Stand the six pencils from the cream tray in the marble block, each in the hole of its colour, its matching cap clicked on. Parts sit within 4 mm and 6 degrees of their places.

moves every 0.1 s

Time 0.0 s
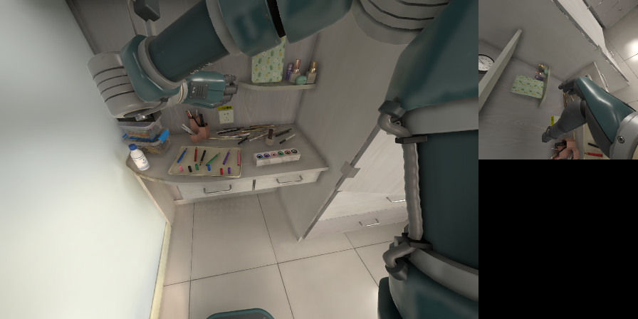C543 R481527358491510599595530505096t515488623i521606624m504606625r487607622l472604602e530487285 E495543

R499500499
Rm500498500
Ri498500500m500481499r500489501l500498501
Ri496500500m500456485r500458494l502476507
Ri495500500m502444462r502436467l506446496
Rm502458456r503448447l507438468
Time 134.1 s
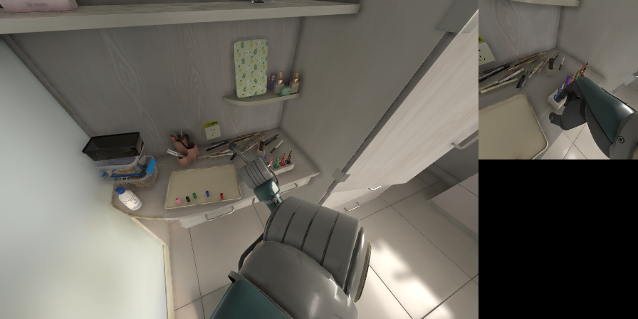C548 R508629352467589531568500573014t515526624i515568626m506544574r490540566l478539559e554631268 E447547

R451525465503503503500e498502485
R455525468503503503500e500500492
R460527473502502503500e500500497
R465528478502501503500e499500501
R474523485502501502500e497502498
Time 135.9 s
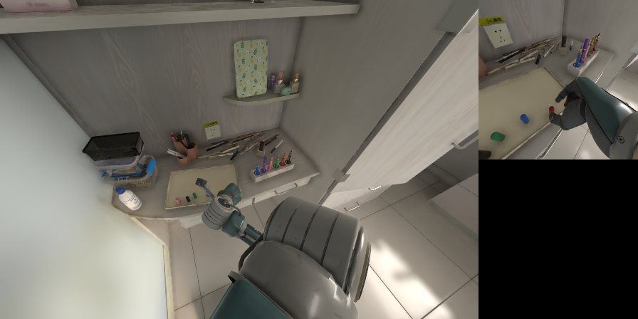C548 R483648338464585538572500569014t515526624i515568626m506544574r490540566l478539559e551633262 E447547

R496513503t500503500i500497500e504499509
R497509502t500505500i500494500e504499507
R498506501
Rt499504500i500494500
Rt499504500i500494500
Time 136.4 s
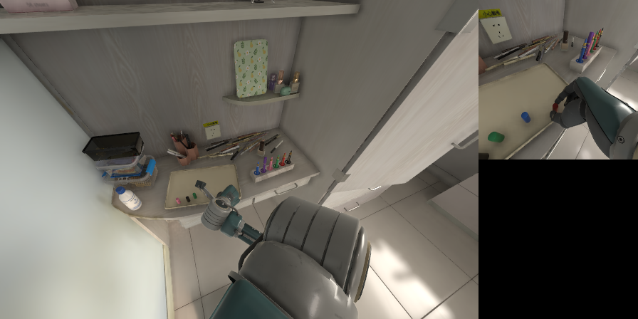C548 R482653340464585538573500569007t515531624i516562626m506544574r490540566l478539559e551632265 E447547

Rt500504500i501494500
Rt500505500i501494500
Rt501503499i501496499
Rt501507498i501492497m500500499r500500498l500500499
Rt501511496i502488495m500500497r500500497l501500497
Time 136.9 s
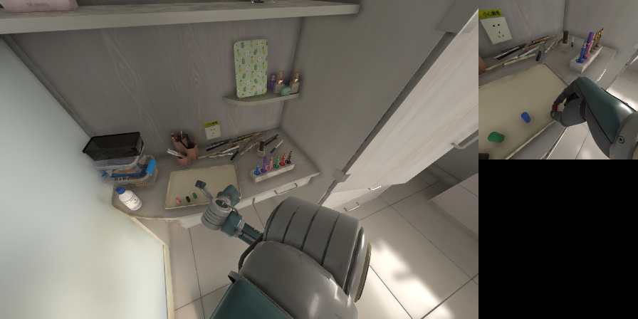C548 R482653340464585538573500569003t515533625i516557626m506544574r490540566l478539559e551632265 E447547

Ri502489496
R500499499t501512496i502489496m500500497r500500497
R500495499m500500497r500500497l501500498
R500488500m500500497l500500498
R502477501m500500497r500500497l500500498
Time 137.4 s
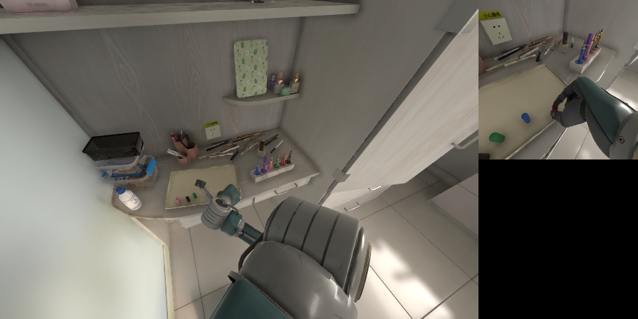C548 R482651340464585538573500569002t515534624i517557626m506544569r490540561l479540555e551633265 E447547

R505467502m500500497l500500498e499500511
R512463506500499500500m500500497r500501497l500501498e504498515
R520464512e509496516
R531469518500499500500m500500497l500501498e519492513
R540473522501498500500r500501498e528488510
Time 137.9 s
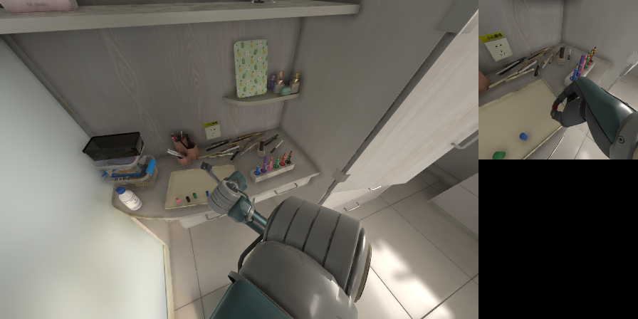C548 R490634345463585538572500569002t515534624i517557626m506544565r490541558l479541552e554631271 E447547

R546478525501498500500e534484505
R550480527500498500500t502511497m500501499r499501499l500501499e535482502
R551481529500498500500e533480500
R551481529m500501499r499502499e530481499
R551481529501498499500e526482499
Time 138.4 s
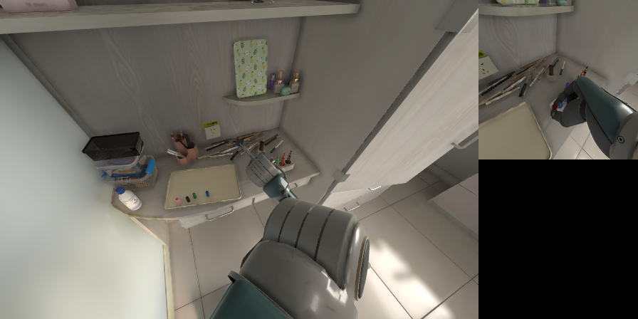C548 R513624358462585536569500572002t515534624i517557626m506545563r490542556l478542551e570622273 E447547

R551481529e523483500
R551481529501498500500e520483502
R551481529e518484503
R548483527501499500500
R544486524500498500500
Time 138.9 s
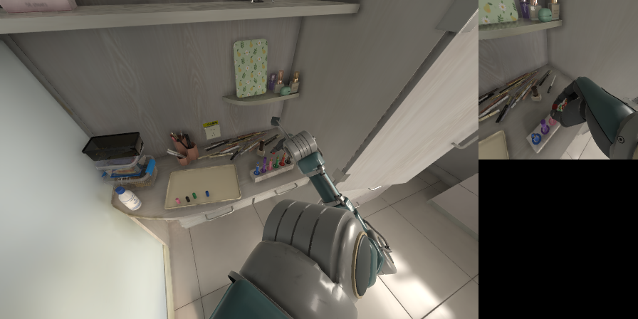C548 R542614374461585536566499575002t515534624i517557626m506545563r489543556l478542551e580613274 E447547

R536495520
R529505516501499499500
R520515511501499499500
R512520507e500501493
R505519503
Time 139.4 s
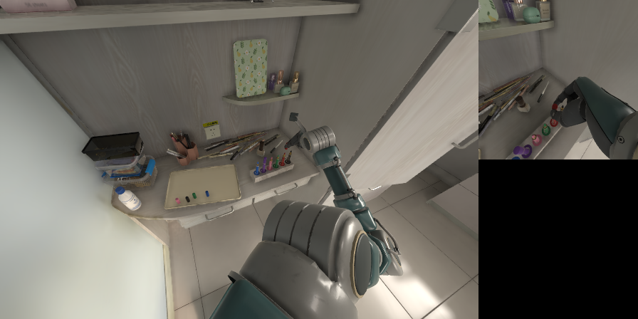C548 R556617382460585534564499577002t515534624i517557626m506545563r489543556l478542551e582611273 E447547

R501513501
R499506500
hold
R499500499
hold
R499499499500499500500
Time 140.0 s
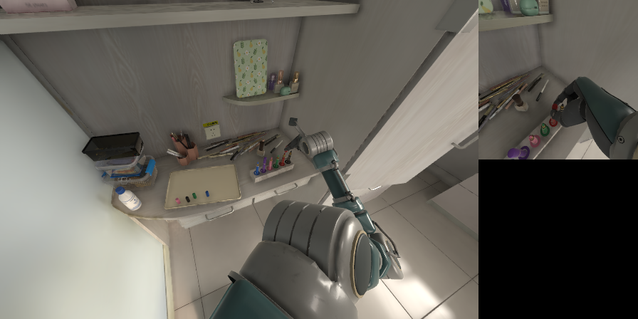C548 R556621382460585535564499577002t515534624i517557626m506545563r489543556l478542551e582612272 E447547

hold
hold
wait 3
R498500500
hold
hold
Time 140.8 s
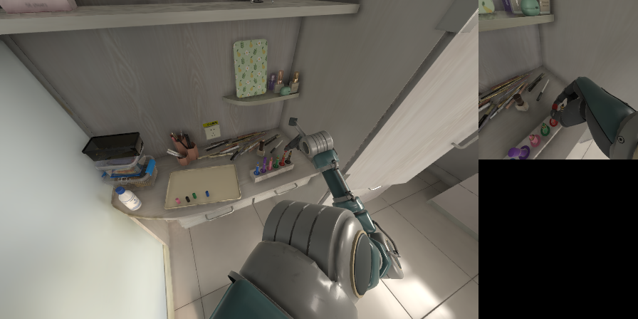C548 R556621382460585534564499577002t515534624i517557626m506545563r489543556l478542551e582612272 E447547

hold
R499500500t503519493i502482493m500499501r500500501l501500501
R499501501499500500500t504529488i504473487
R498503502t505530487i506472486
R498505501499500500500t504529487
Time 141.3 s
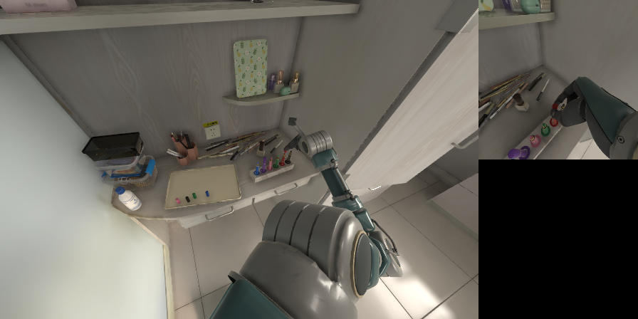C548 R556622383460585533564500577000t516535624i516556626m506544563r490543557l479542552e582612273 E447547

R499505500m500501499r500500499l500500499
R500505499i506471486
R499505499
R499506499
R499506499
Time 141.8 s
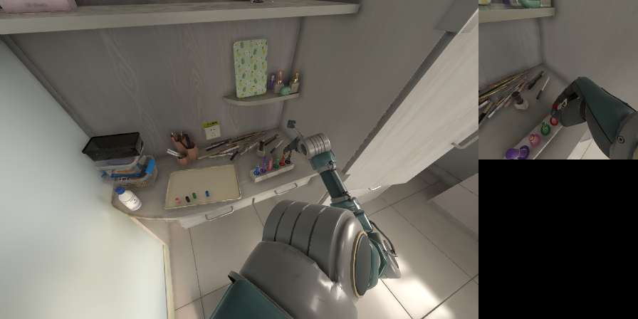C548 R556625383460585533564500577000t516536624i516557626m506545562r490543556l478542551e581613272 E447547

R499506499
R499505500
R499505500
R499505499
R500505499
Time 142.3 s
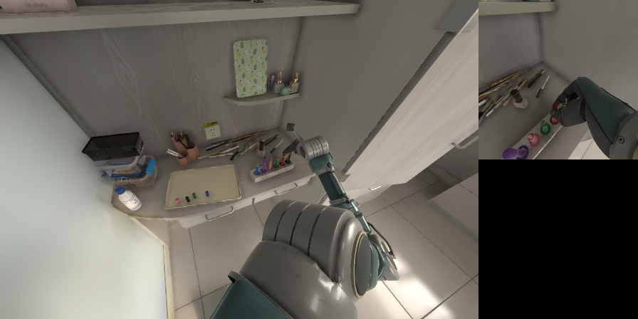C548 R556628383460585533564500577000t516536624i516557626m506545562r490543556l478542551e580614271 E447547

R500505499
R499505500
R499505500
R499505499t502528488i506470485
R499506499
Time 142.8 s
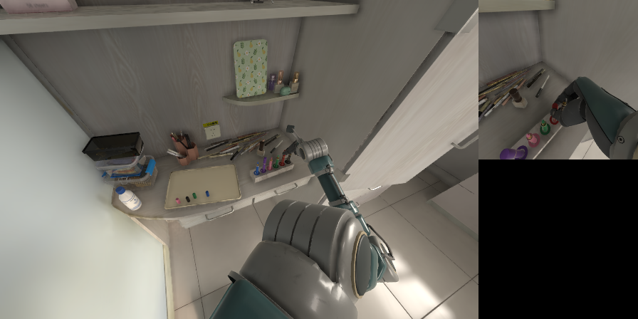C547 R556630383460585534564500577000t516536624i516557626m506545562r490543556l478542551e580615271 E447547

hold
R499500500
hold
hold
hold
hold
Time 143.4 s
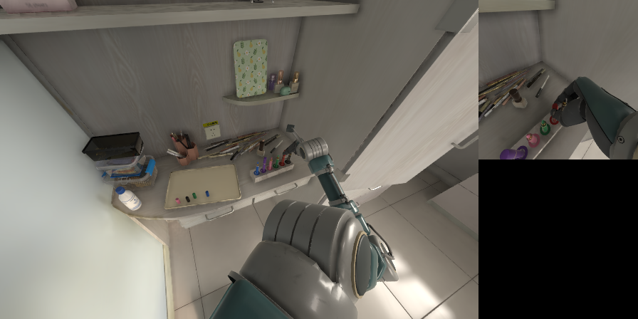C548 R556629383460585533564500577001t516535624i516557626m506545562r490543556l478542551e580614271 E447547

hold
R499501499t501516494i503483493
Rt500502500i500498500
Rt500499500i500501500
R499501499500499500500t500499500i500502500
Rt500499499i500502499
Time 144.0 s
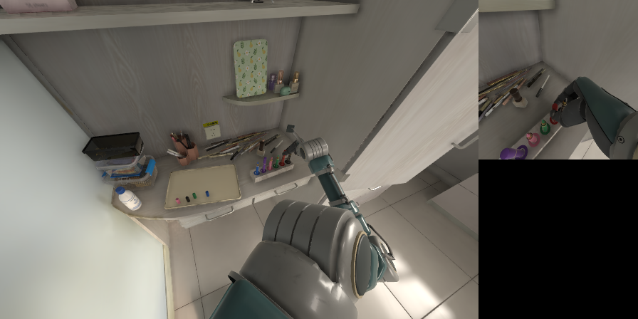C548 R556629383459585533563500578004t516533624i516559626m506545562r490543556l478542551e580614271 E447547

Rt500498500i500502500
R499499499t500492500i499509500m500500502r500498502l500499501
R499497499t500492500i499509499m500498507r500498506l501498505
R501490497500501499500t500495500i499506499m500499505r500500505l500498504
R502483493t499499500m500499507r500499503l501498504
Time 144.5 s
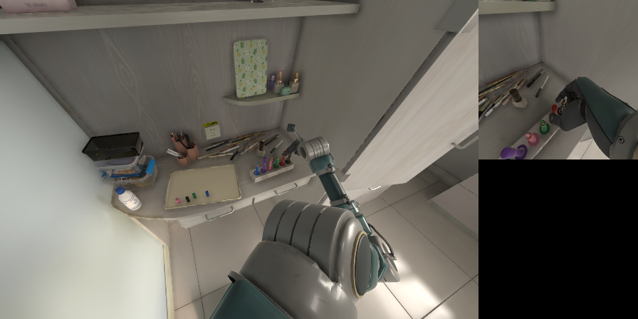C548 R556627382460586533564500577015t515525624i515568625m506544568r490541561l478540555e580614270 E447547

R498481488m500501504r500500502l500499505
R490485483499499500500r500500502
R477494476499498499500m500500502r500500502
R465503471499497499500m500499503r500500502l501500501e496505485
R455509465499496499500m500500502r500500502
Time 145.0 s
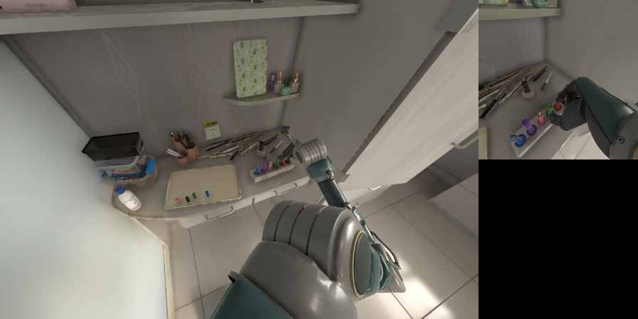C548 R548623373460586531562500578015t515526624i515568625m506544573r490541563l478539559e580614266 E447547

R449511462498496498500m500500502r500500502
R445511462498495498500
R443512465499495498500e485512492
R443512468499495498500r500499501e483513497
R443512471499495498500e480515503
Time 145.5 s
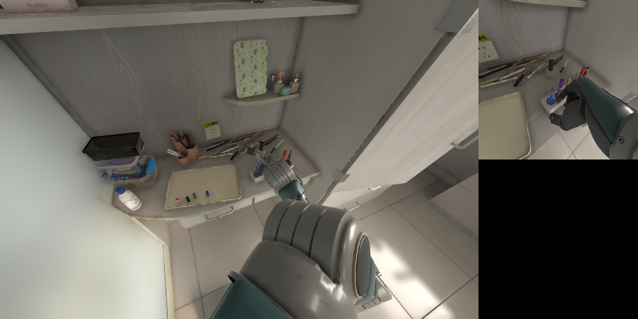C548 R518630353461588526555499583015t515526624i515568625m507544574r490540566l479539559e572621260 E447547

R443512475498495498500e476516508
R443512478498495498500e472517511
R442512481499495499500e468517514
R442512484499495499500e466517516
R444512489499495499500
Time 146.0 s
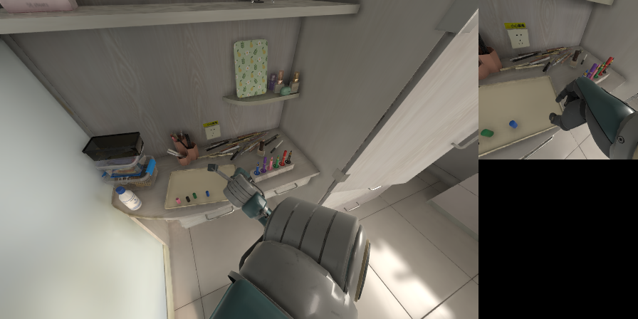C548 R489636343462590521548500588015t515526624i515568625m507544574r490540566l479539559e557630265 E447547

R447512493499495498500
R454516496499495498500
R462518498499496499500
R473515498499497500500
R482509498500497500500e492501506
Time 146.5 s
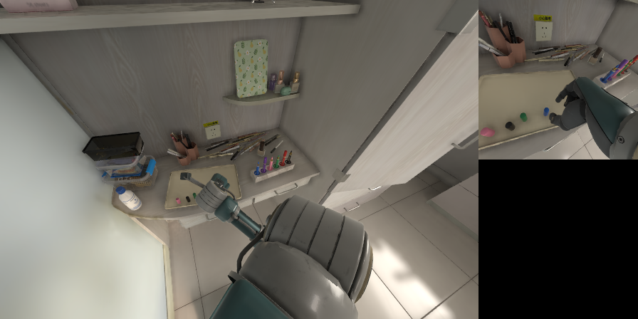C548 R470644342463591517543500590015t515526624i515568625m507544574r490540566l479539559e542635270 E447547

R491504499
R497501499500499500500
R500500499
hold
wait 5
R501499498
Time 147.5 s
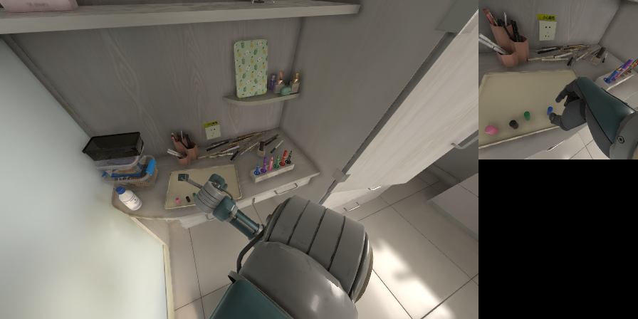C548 R468645342463591517541500591015t515526624i515568625m507544574r490540566l479539559e541635272 E447547

hold
hold
hold
R500501500
R499503501
R498509501
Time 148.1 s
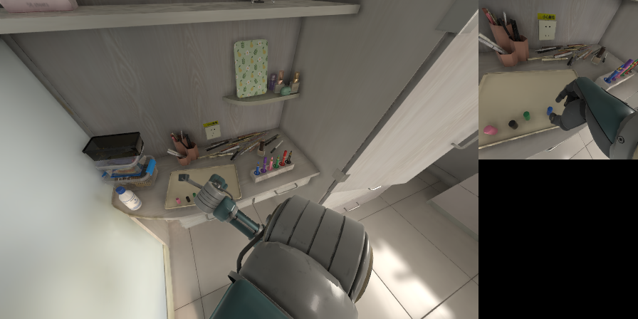C548 R468646342463591517541500591015t515526624i515568625m507544574r490540566l479539559e541635271 E447547

R496514501
R495515501
R496513501t500503500i500499500
R497509500t500505500i500496500
R498506499
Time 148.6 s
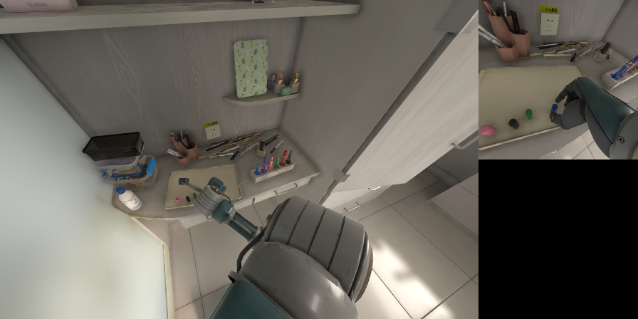C548 R466652343463591517541500591012t515528624i515567625m507544574r490540566l479539559e541635270 E447547

Rt500504500i500496500
Rt500504500i500496500
Rt500504500i500496500
Rt500504500i500496500
Rt500504500i500496500
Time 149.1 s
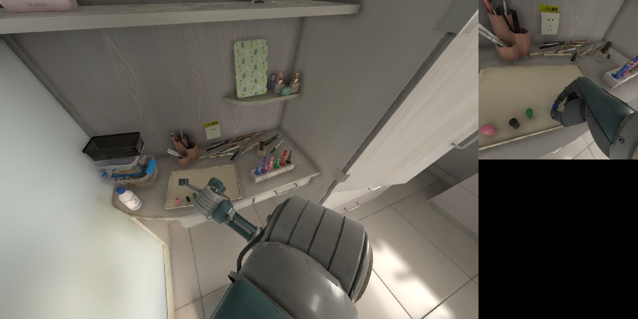C548 R466653343463591517541500591003t515534625i515561625m507544574r490540566l479539559e541635270 E447547

Rt500501500i500499500
Rt501504499i501496499m500500499r500500499
Rt501508497i502492497m500500497r500500497l500500498
R500499499t501510496i502490496l501500497
R500495499m500500497r500500497
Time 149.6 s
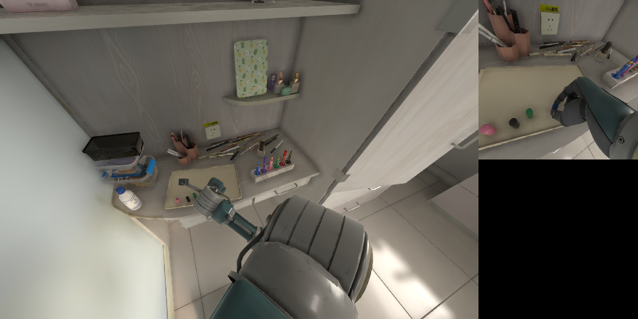C548 R466653343463591517541500591001t516535624i516559625m507544572r490540564l479539558e541635270 E447547

R501488499t500511497i501490497m500500497r500500497l501501497
R502477500m500500497r500500497e498499510
R505467502m500500497r500500497l500500498
R513462506500498499500t501510497m500500497r500500497l500500498
R523464509500497499500
